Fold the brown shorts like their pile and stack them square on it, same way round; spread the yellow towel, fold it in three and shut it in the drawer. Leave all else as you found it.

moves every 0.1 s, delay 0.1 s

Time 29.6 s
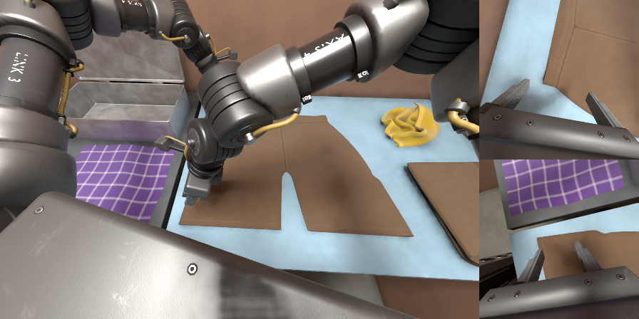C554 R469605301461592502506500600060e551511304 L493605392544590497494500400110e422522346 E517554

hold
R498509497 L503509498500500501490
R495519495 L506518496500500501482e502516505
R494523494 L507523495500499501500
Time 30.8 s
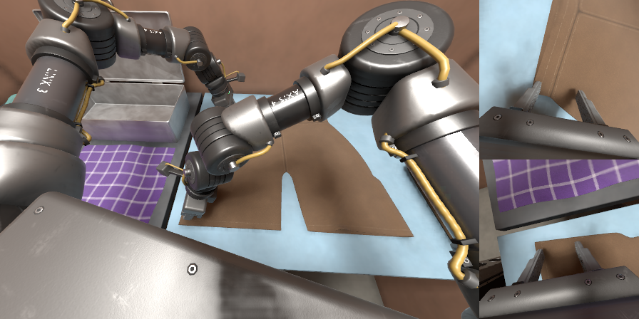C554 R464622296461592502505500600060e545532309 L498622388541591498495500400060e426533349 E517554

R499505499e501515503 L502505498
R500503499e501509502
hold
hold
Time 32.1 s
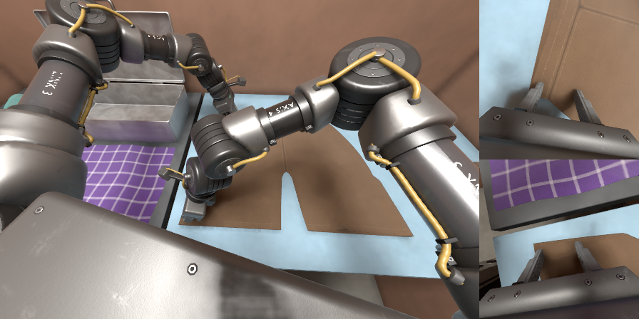C554 R464625296461592502505500600060e546539311 L498625388541591499495501400060e426535350 E517554

hold
R500503500500500500494 L500503500499500500494
hold
R500503500500500500494
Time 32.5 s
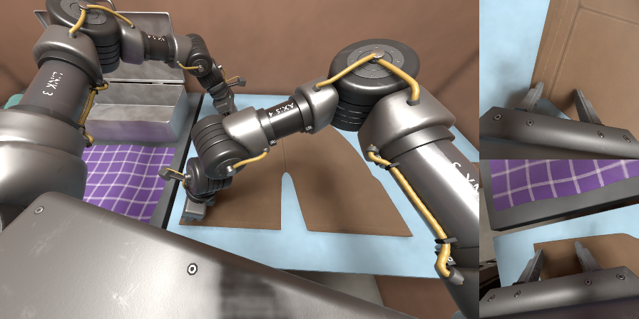C554 R464625296461592502505500600055e546539311 L498625388541591499495501400060e426535350 E517554

hold
R500503501500500499493 L500503500499500501493
L499503499
R500503502500500500494 L499503498500500500494
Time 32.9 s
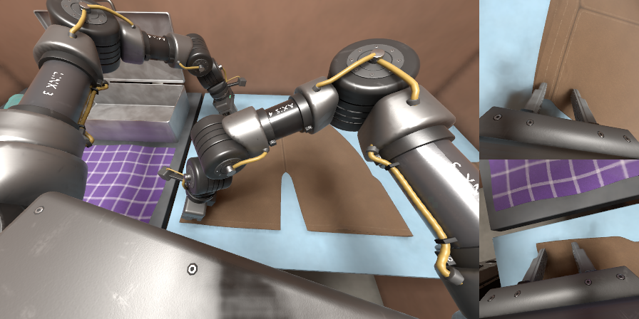C554 R464625296461592502505500600048e546539311 L498625388541591498495500400048e427535350 E517554

R500503504 L499503497500500500500
R501503504500500500493 L499503496499500500494
R501504505 L499503496
R501504504500500499494 L499503496499500500493
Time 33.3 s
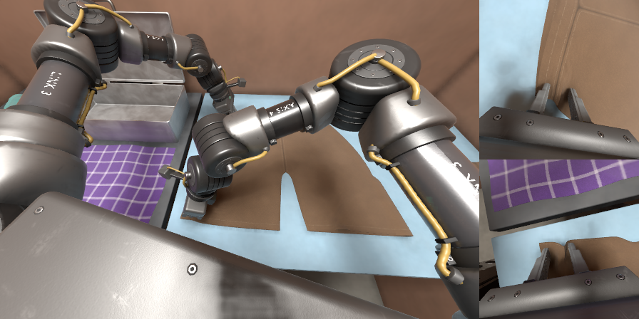C554 R464625297461592502505500600036e546539311 L498625387541591499495501400036e426535350 E517554

R501503505 L500503496
R501504504500500500493 L499503497499500501494
R501504505 L499503497
R501503504500500500494 L499503497500500500494
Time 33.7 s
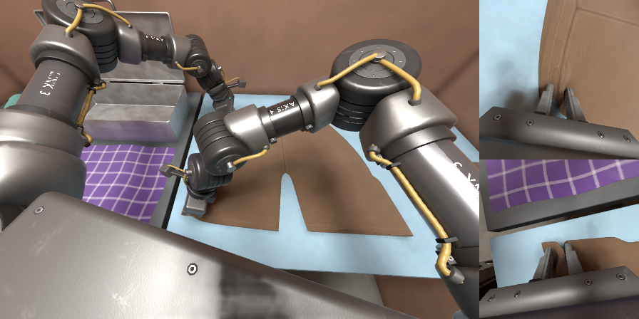C554 R464625298460592502505500600024e547539311 L498625386541591498495500400024e425535350 E517554

R501504505 L499503496500500500500
R500504504500500499493 L498503496499500500493
R501504505 L499503496
R501504504500500499495 L499503497499500501496
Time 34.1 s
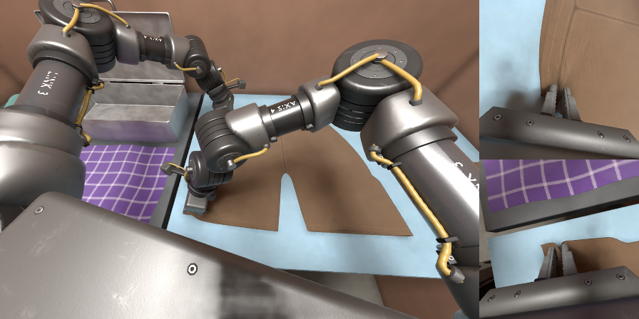C554 R464625300461592502505500600013e547539311 L498625385541591499495501400012e424535350 E517554

R501504505 L499503497
R501504505 L499504497
R501504505 L499503496
R501504505 L499503496
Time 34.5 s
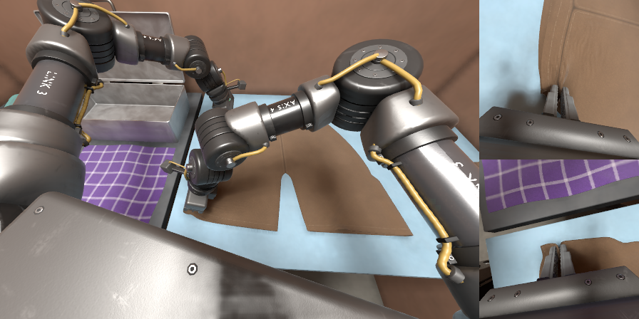C554 R464625301461592502505500600008e547539311 L498625384541591499495501400008e424535350 E517554

R501504505 L499504497
R501504505 L499504497
R501504504
hold
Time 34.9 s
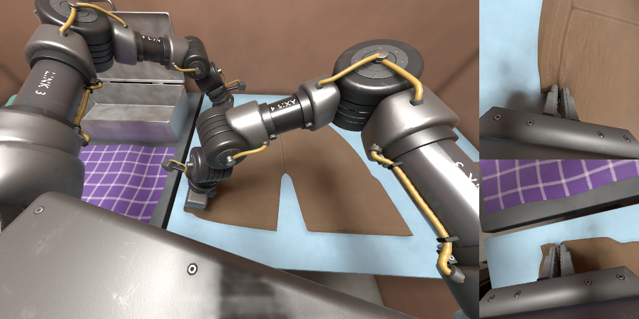C554 R464625302461592502505500600008e548539311 L498625383541591499495501400008e423535350 E517554

L499503499
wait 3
R502497501501500500500 L500499499
R503489500 L501494499
R503481500500500501495 L502489500500500501500
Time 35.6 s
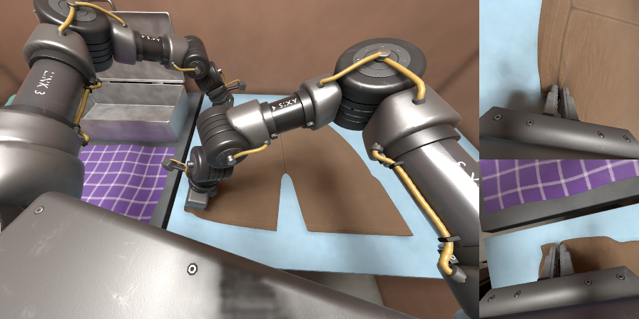C554 R464624302461592502505500600007e548539311 L498624382540591498495500400008e423534349 E517554

R502476499 L502485500501500502500
R504473499500500502500 L502482499501500502495
R505470499 L503481499501500503500
R507468500500500502500 L504481499
